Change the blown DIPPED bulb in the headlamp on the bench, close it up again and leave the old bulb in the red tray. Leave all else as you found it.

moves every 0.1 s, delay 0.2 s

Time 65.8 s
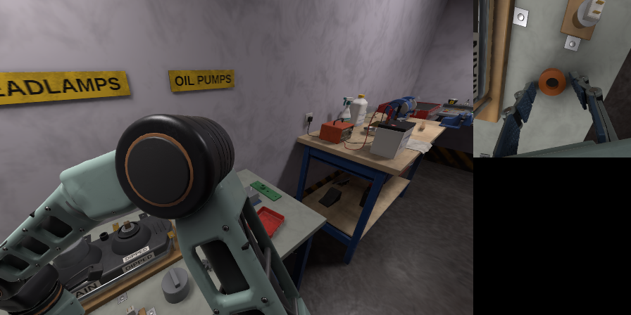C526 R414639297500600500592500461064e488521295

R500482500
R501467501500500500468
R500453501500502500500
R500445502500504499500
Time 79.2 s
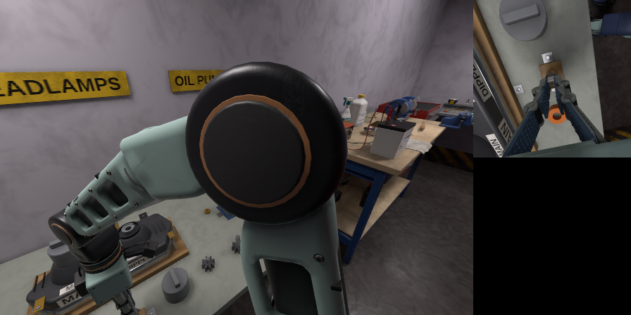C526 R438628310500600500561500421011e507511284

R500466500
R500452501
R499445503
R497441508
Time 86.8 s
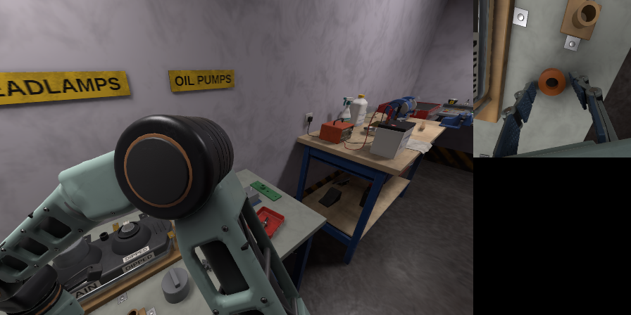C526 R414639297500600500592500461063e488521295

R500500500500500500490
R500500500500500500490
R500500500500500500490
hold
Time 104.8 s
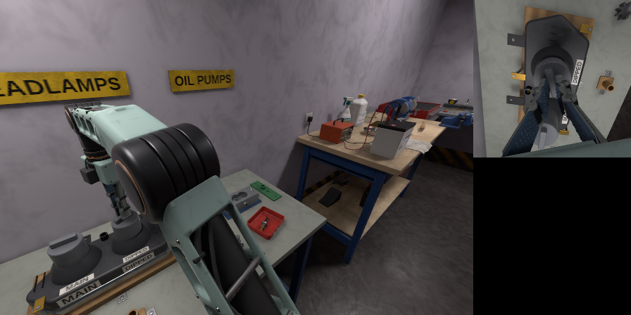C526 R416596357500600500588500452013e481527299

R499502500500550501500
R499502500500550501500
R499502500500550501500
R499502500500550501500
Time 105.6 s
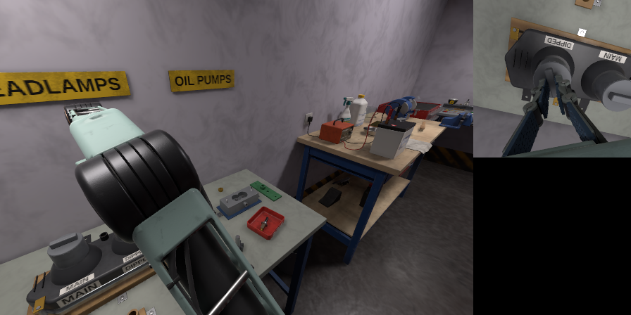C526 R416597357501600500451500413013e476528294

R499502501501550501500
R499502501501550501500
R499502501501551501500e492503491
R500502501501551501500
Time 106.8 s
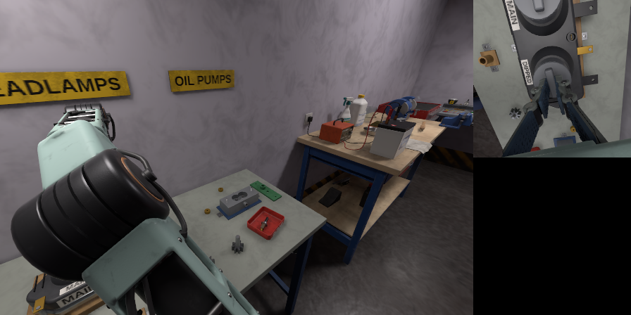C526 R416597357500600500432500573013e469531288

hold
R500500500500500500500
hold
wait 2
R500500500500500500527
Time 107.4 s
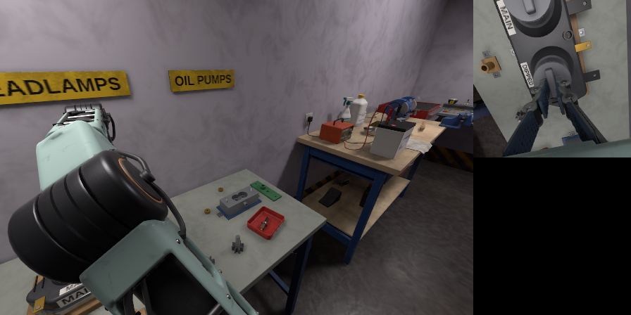C526 R416597357500600500440500580013e469531287

hold
hold
hold
hold
hold
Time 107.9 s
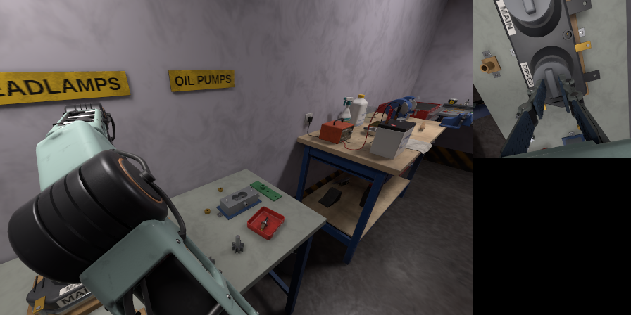C526 R416597357500600500440500580032e469531287

R500499500
R500490500500501500500
R501478500500502500540
R504466497500501500540
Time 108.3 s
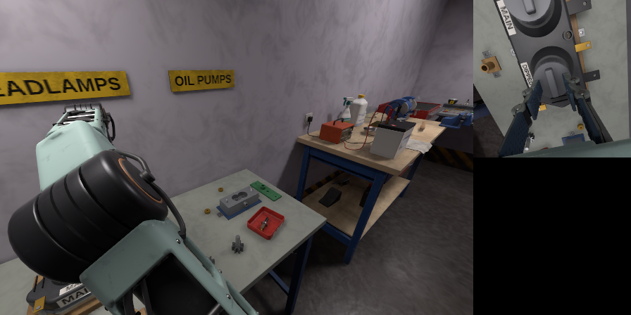C526 R416596357500600500440500580040e469531287

R507458491500500500540
R515461480500500500540
R523469470500500500539
R526480465
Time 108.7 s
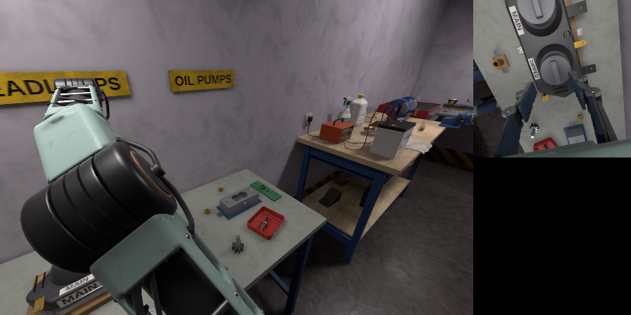C526 R418581354500600500441500581068e472529288

R525489466
R523495470
R520497474
R515497480
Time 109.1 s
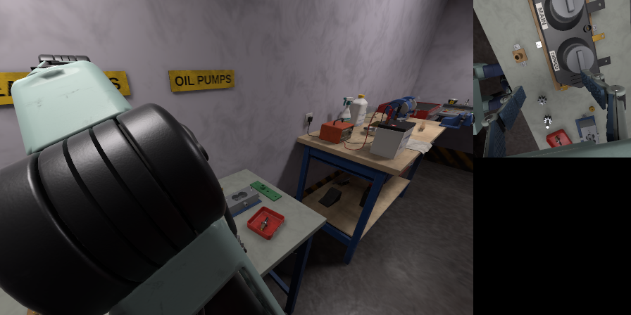C526 R429574340499600500441499581100e485518276

R512498484
R507499491
hold
R500500500
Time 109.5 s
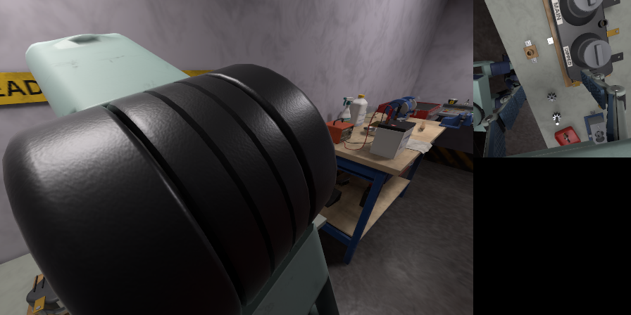C526 R435572332499600500441500581100e497512271

R500500500
hold
hold
hold
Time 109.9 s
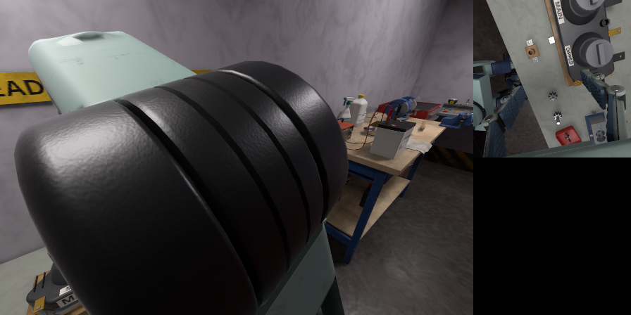C526 R436572331500600500441500581100e498512270

hold
hold
hold
hold
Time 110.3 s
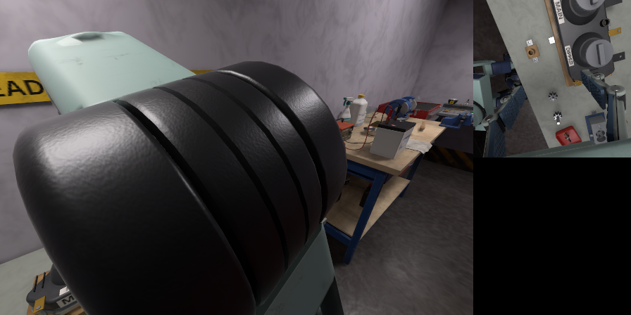C526 R436572331500600500441500581100e498512270

hold
hold
hold
hold
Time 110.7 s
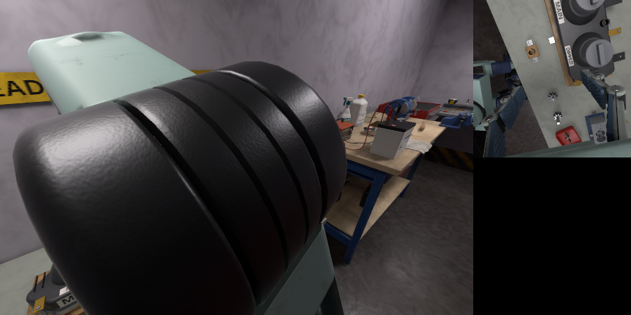C526 R436572331500600500441500581100e498512270

done
